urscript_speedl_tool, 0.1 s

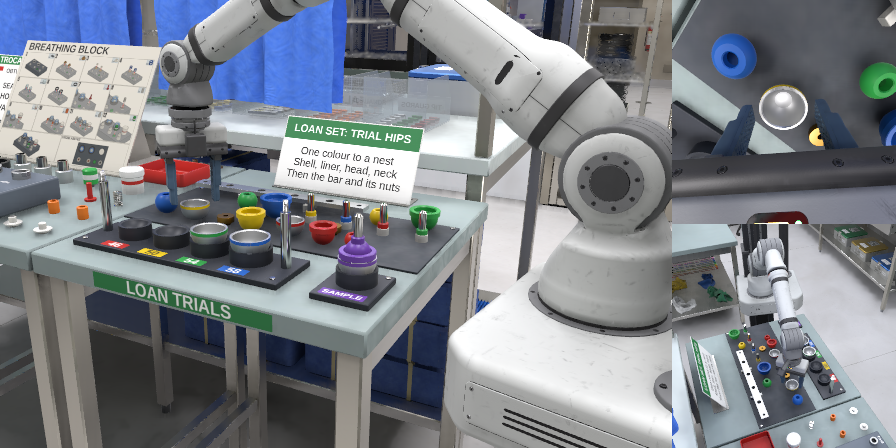R -239 317 1077, 0 100 0, 92 0 38, 60. Camera 359, 1 32 95, 100 -2 0

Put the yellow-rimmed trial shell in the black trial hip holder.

speedl(in_tool([0.004, 0.000, 0.032, 0.00, 0.00, 0.00]), a=5)
rq_move(115)
